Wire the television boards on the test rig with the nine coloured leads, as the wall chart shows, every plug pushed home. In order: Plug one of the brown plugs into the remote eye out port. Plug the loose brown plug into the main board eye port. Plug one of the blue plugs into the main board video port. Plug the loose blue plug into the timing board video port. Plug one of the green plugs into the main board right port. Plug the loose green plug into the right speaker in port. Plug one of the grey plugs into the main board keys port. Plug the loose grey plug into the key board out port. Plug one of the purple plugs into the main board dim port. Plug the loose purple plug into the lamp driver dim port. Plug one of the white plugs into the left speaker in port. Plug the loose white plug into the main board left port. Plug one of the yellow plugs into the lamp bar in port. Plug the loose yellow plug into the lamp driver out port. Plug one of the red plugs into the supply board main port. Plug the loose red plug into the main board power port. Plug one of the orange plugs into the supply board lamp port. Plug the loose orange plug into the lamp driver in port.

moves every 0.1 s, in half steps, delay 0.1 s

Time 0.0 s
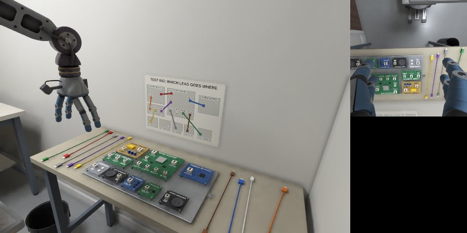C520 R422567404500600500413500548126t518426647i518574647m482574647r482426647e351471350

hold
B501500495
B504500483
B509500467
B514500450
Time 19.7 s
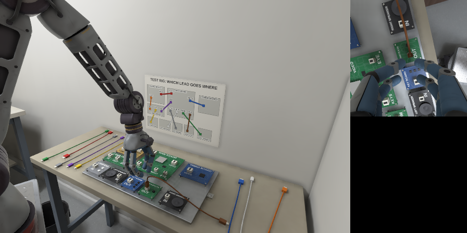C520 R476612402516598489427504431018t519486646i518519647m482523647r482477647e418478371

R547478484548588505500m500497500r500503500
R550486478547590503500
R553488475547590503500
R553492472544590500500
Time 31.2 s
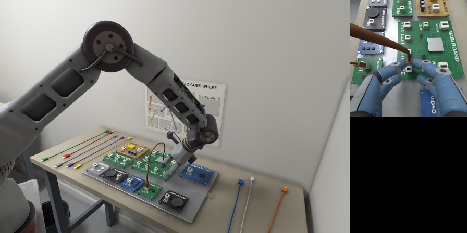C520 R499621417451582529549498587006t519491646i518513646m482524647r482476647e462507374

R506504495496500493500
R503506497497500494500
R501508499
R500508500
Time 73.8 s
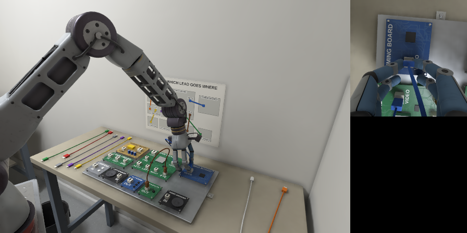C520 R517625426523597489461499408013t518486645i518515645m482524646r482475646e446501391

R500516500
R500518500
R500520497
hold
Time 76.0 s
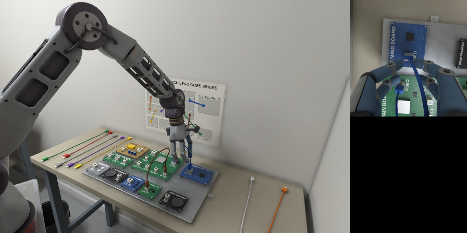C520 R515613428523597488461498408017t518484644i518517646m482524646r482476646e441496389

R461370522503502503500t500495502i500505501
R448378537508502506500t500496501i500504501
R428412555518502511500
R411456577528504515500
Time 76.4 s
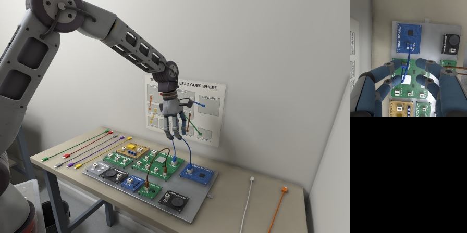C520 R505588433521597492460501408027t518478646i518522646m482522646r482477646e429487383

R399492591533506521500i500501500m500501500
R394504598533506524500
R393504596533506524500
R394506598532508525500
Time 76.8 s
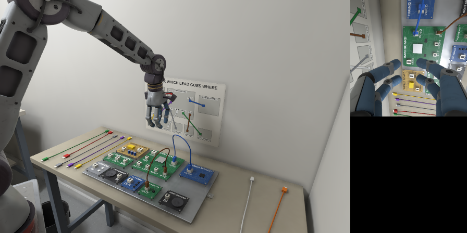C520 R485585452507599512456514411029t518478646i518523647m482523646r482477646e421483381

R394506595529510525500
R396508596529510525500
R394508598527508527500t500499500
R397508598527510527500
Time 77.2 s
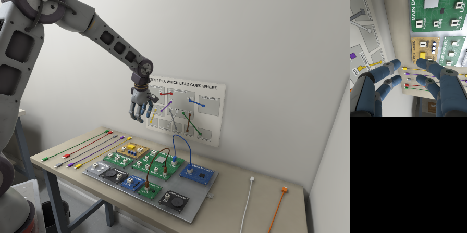C520 R463586471493595532447523418029t518478646i518523647m482523646r482477646e417482384

R395508599524510526500
R396508596522510526500
R394510598519510526500
R396508596519512526500
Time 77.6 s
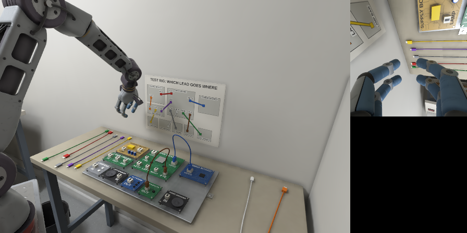C520 R441587491479586546438525425030t518477646i518523647m482523646r482477646e413484390

R395510599519514526500
R398510599517514525500
R398524596513514526500
R403542592509516527500
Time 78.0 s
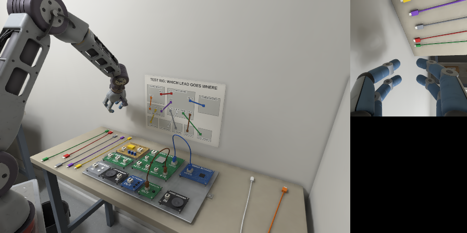C520 R420588511469576558428521434030t518477646i518523647m482523646r482477646e409488399

R417570582502516526500
R436596567496516522500
R458608546492514518500
R475602529491512514500
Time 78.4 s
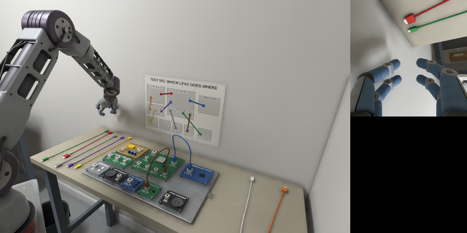C520 R404602526463570561419508442030t518477646i518523647m482523646r482477646e406497414

R485580516493510510500
R493558510495508507500
R497534506497504503500
R500516503
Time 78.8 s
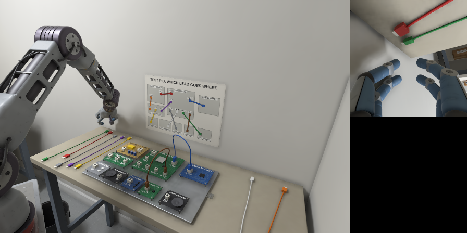C520 R401617529463570560415500447030t518477646i518523647m482523646r482477646e406507424

hold
R500500500
hold
R500502500t500501500i500498500m500499500r500501500
R499510501t500504500i500495500m500496500r500504500
R496518501
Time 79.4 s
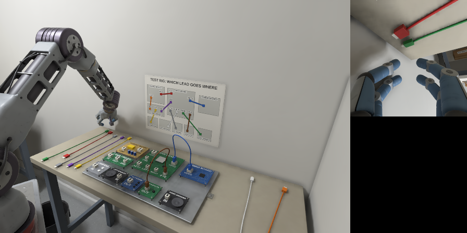C520 R401618529463571560415500447030t518477646i518523647m482523646r482478646e406509425

R496524501t500504500i500495500m500496500r500504500
R496528501t500504500i500495500m500496500r500504500
R497530500t500504500i500495500m500496500r500504500
R497528500t500504500i500495500m500496500r500504500
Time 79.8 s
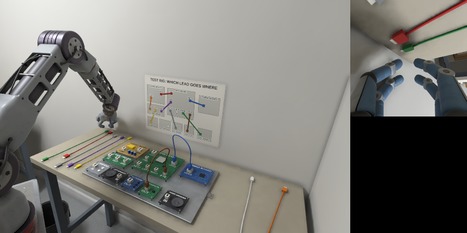C520 R400623530463571560415500447019t518482646i518517647m482519646r482482646e407511427

R499522501t500504500i500495500m500496500r500504500
R499516501t500504500i500495500m500496500r500504500
R500508500t500504500m500496500r500504500
Rt500504501m500496501r500504501
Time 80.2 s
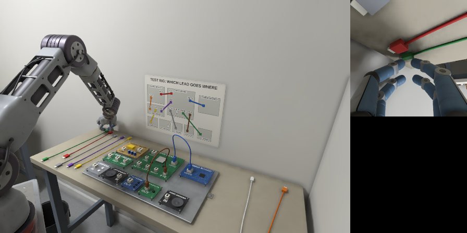C520 R400628530463571560415500447009t518487646i518511647m482514646r482487646e407514429

Rt501500500i500498499m500499500r500501500
Rt500513493i500478489m500480490r500520490
Rt500525485i500464476m500464477r500535477
R499500501t500520489i500472483m500472483r500528483
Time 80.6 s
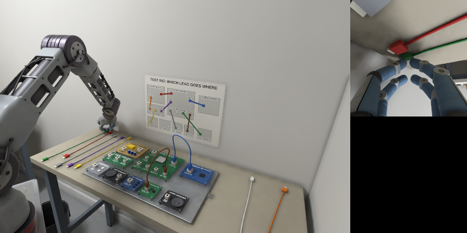C520 R400628530463571560415500447000t518491645i518507645m482509645r482492645e407514429

R493494504t500512495i500484492m500484492r500516492
R491484505t500496502i500506503m500505503r500495503
R494468503t500499501i500500501m500500501r500500501
R499468501t500497501i500505502m500504502r500496502
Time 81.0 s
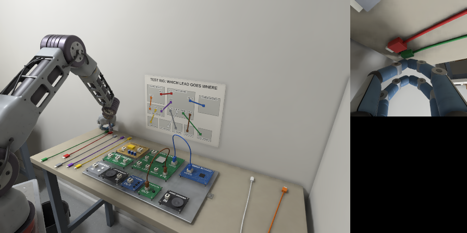C520 R398627530463571560415500447000t518493645i518504644m482506644r482495644e406513429

R500480500t500499501i500504501r500497501
Ri500503501m500502501r500498501
hold
R500500500t500499500i500502500m500501500r500498500
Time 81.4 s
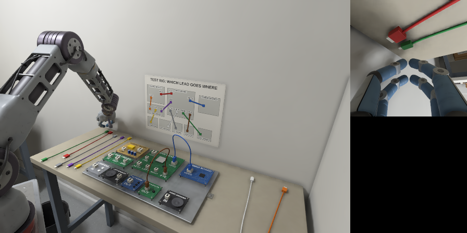C520 R398622530463571560415500447003t518490647i518509646m482510646r482491646e406511427

R499498499500494494500t500496500i500505500m500505500r500495500
R497496500503484486500t500492500i500509500m500508500r500492500
R494492500507468475500t500492500i500509500m500509500r500491500
R493490495510456466500t500494500
R492486494510444455500
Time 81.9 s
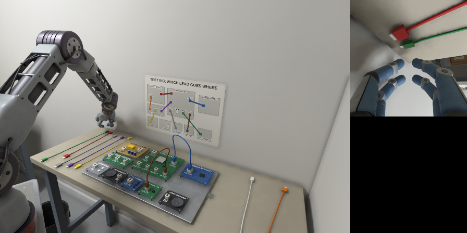C520 R398622530463573557422509438016t518483647i518516646m482516646r482484646e405510427

R490484493512434445500
R490482493512426440500
R491484490512422440500
R495486491510422440500
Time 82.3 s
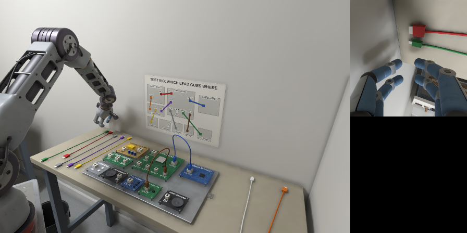C520 R396619528467581548463536414022t518481647i518519646m482519646r482481646e402508425

R496486490508422441500
R499486490507422439500
R500486489507422439500
R502486490504422439500
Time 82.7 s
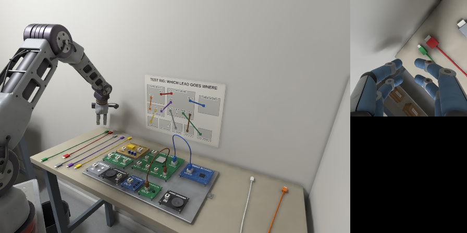C520 R396616526479590539529544415023t518481647i518519646m482519646r482481646e397506424

R505486490501422439500
R507484493500422441500
R509484492498422439500
R510484493495424439500
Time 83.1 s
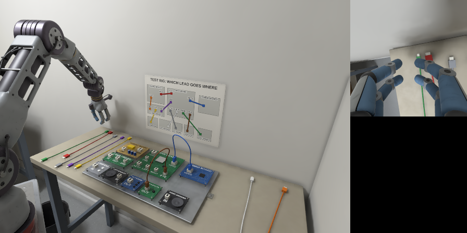C520 R397613524498594535583521448023t518481647i518519646m482519646r482481646e392503422

R510486496493424439500
R510492499490424439500
R510500499488422440500
R510506502485422440500
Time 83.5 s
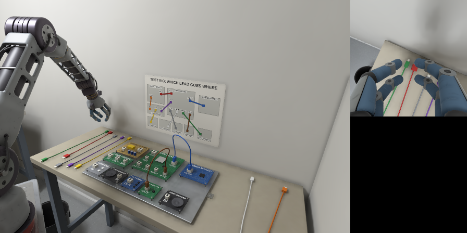C520 R400611523519591536598480498023t518481647i518519646m482519646r482481646e387502421

R510508502483424440500
R507510505481424438500
R507510505480426440500
R504510507478426438500
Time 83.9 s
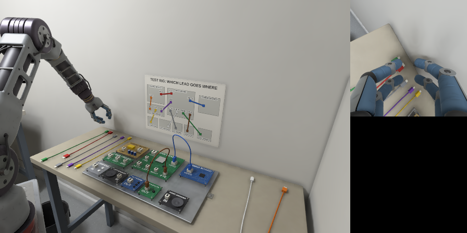C520 R402612524536584541569447550023t518481647i518519646m482519646r482481646e383502422

R504508507477426440500
R500508508476424438500
R500508508474426440500
R498510510474426440500
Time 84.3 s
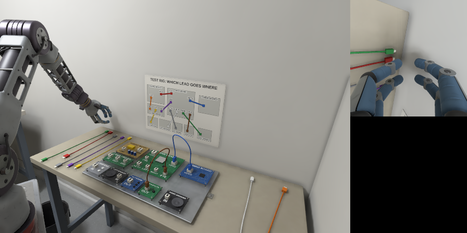C520 R403613525546573550508440580023t518481647i518519646m482519646r482481646e380504423

R497510508476426441500
R494512508476428441500
R493512507477432442500
R491512505481440450500
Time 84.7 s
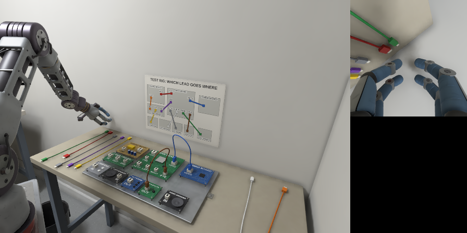C520 R402615528546564562446464576023t518481647i518519646m482519646r482481646e379505424

R493510504483448458500
R494508503487462468500
R497506503492474477500
R499504501496486487500
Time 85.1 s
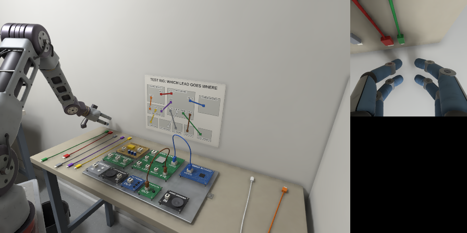C520 R400617529540558571415494553023t518481647i518519646m482519646r482481646e380506425

R500502500499494496500
hold
hold
R500500500500500500500
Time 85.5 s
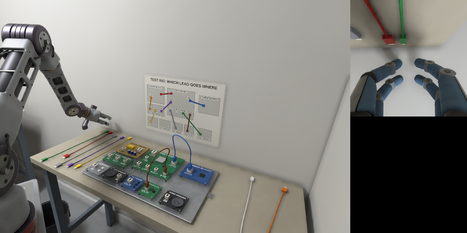C520 R400618529539557572412500547023t518481647i518519646m482519646r482481646e380506425

R500502500
R502512496
R505524493500502500500
R506534489500504500500
R505538490
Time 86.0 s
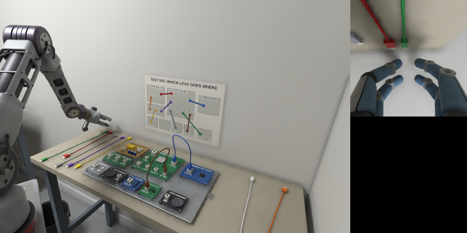C520 R401621528539557572412500548023t518481647i518519646m482519646r482481646e380508426

R503542492500502500500
R503538494
R502530496
R500520497
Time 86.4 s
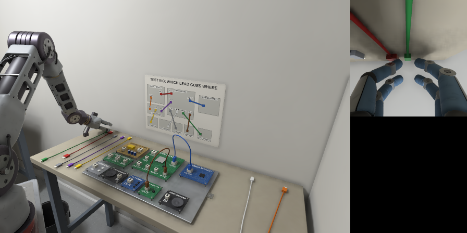C520 R401628526540557572413500549021t518482646i518519646m482519646r482481646e380512430

hold
hold
hold
R501504501500500503500t500502500i500499501m500498500r500502500
R503504500501500504500t500505500i500496500m500496500r500504500
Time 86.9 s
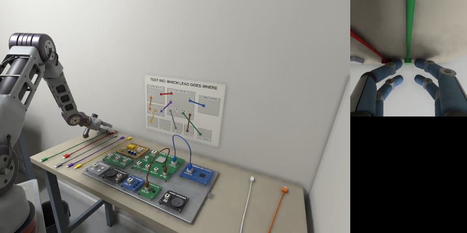C520 R401629526540557572413500549022t518481646i518519646m482519646r482481646e380513431

hold
Rt501505500i500495500m500496500r500504500
Rt501505500i500496500m500496500r500504500
Rt501505500i500496500m500496500r500504500
